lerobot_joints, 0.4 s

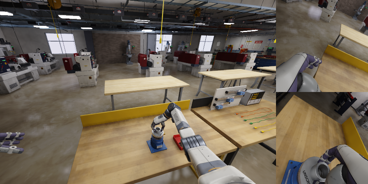R joints 42 41 10 40 58 -90 -85, 567 -555 1028, 0 0 -100, 64 77 0, 36, tips 15 21 124, 24 72 126, 6 71 125, -10 43 56, -22 41 51. L joints 43 18 -3 107 48 -92 60, 612 143 1314, 9 -81 -58, -97 -20 14, 96, tips 15 12 123, 21 -106 124, 4 -106 125, -13 -107 122, -28 -104 102. Torso joints 897. Base. Camera 126 -53 1643, 75 -53 -40, -57 -82 0
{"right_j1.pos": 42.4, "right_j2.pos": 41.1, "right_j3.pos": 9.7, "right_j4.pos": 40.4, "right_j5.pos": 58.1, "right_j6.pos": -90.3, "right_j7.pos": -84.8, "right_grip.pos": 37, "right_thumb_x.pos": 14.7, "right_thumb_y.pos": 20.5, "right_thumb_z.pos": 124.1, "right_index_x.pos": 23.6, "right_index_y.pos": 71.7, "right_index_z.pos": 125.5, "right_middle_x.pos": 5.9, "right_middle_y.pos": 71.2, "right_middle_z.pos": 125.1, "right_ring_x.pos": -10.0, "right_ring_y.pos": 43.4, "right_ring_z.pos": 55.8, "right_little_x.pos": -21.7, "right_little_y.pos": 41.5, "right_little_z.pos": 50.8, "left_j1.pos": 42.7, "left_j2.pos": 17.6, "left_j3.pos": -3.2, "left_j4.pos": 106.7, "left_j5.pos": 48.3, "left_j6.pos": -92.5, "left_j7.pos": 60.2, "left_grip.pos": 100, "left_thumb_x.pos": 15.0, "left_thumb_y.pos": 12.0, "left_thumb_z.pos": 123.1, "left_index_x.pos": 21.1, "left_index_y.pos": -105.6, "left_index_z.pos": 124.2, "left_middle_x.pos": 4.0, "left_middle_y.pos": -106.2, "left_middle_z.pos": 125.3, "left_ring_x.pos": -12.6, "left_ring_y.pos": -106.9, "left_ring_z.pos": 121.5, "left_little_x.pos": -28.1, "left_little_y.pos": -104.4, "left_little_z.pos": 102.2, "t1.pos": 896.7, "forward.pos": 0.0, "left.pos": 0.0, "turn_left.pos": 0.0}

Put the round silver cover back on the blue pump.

{"right_j1.pos": 42.5, "right_j2.pos": 40.8, "right_j3.pos": 9.5, "right_j4.pos": 38.8, "right_j5.pos": 58.0, "right_j6.pos": -89.1, "right_j7.pos": -86.0, "right_grip.pos": 22, "right_thumb_x.pos": 17.1, "right_thumb_y.pos": 41.7, "right_thumb_z.pos": 118.9, "right_index_x.pos": 22.5, "right_index_y.pos": 59.4, "right_index_z.pos": 122.5, "right_middle_x.pos": 5.4, "right_middle_y.pos": 63.1, "right_middle_z.pos": 122.6, "right_ring_x.pos": -10.1, "right_ring_y.pos": 43.7, "right_ring_z.pos": 55.6, "right_little_x.pos": -21.3, "right_little_y.pos": 41.5, "right_little_z.pos": 50.8, "left_j1.pos": 42.6, "left_j2.pos": 17.6, "left_j3.pos": -3.2, "left_j4.pos": 106.7, "left_j5.pos": 48.3, "left_j6.pos": -92.5, "left_j7.pos": 60.2, "left_grip.pos": 100, "left_thumb_x.pos": 15.0, "left_thumb_y.pos": 12.0, "left_thumb_z.pos": 123.1, "left_index_x.pos": 21.1, "left_index_y.pos": -105.6, "left_index_z.pos": 124.2, "left_middle_x.pos": 4.0, "left_middle_y.pos": -106.2, "left_middle_z.pos": 125.3, "left_ring_x.pos": -12.6, "left_ring_y.pos": -106.9, "left_ring_z.pos": 121.5, "left_little_x.pos": -28.1, "left_little_y.pos": -104.4, "left_little_z.pos": 102.2, "t1.pos": 896.7, "forward.pos": 0.0, "left.pos": 0.0, "turn_left.pos": 0.0}
